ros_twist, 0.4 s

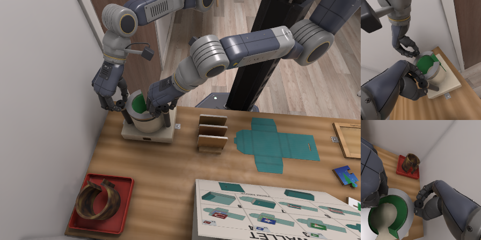R 616 -124 168, 0 0 -100, 97 24 0, 23, tips 15 27 125, 24 64 126, 7 65 126, -10 40 66, -22 39 60. L 522 -13 168, 0 0 -100, -69 72 0, 24, tips 15 -27 125, 21 -66 126, 4 -65 125, -13 -65 122, -28 -67 109. Base. Camera 706 260 640, -34 -37 -86, -72 70 -2

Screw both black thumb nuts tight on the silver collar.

right_twist: {linear: {x: -0.001, y: 0.000, z: 0.001}, angular: {x: -0.02, y: 0.00, z: -0.89}}
right_gripper: {position: 0.005}
right_thumb: {thumb_x: 0.004, thumb_y: 0.021, thumb_z: -0.009}
right_index: {index_x: -0.003, index_y: -0.007, index_z: -0.003}
right_middle: {middle_x: -0.002, middle_y: -0.009, middle_z: -0.006}
right_ring: {ring_x: 0.000, ring_y: 0.000, ring_z: -0.008}
right_little: {little_x: 0.002, little_y: 0.000, little_z: -0.008}
left_twist: {linear: {x: 0.001, y: 0.002, z: 0.000}, angular: {x: 0.00, y: 0.00, z: -0.89}}
left_gripper: {position: 0.005}
left_thumb: {thumb_x: 0.004, thumb_y: -0.038, thumb_z: -0.014}
left_index: {index_x: -0.003, index_y: 0.021, index_z: -0.006}
left_middle: {middle_x: -0.001, middle_y: 0.004, middle_z: -0.003}
left_ring: {ring_x: 0.000, ring_y: 0.011, ring_z: 0.000}
left_little: {little_x: 0.000, little_y: 0.011, little_z: 0.000}
cmd_vel: {linear: {x: 0.000, y: 0.000}, angular: {z: 0.000}}
